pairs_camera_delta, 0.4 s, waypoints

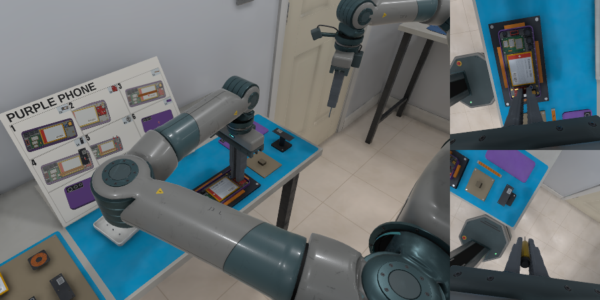R 319 -145 998, 0 75 66, 41 -60 69, 14. L 35 69 937, 0 75 66, -68 -48 55, 8. Base. Camera 1545, 0 -75 -66

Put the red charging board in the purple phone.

R: position x=+0 y=+0 z=+0 grip=-14 | L: position x=+0 y=+0 z=+1 rotation rx=-0.1 ry=-0.4 rz=-0.3 grip=+5 | base forward=+0 left=+0 turn_left=+0.0
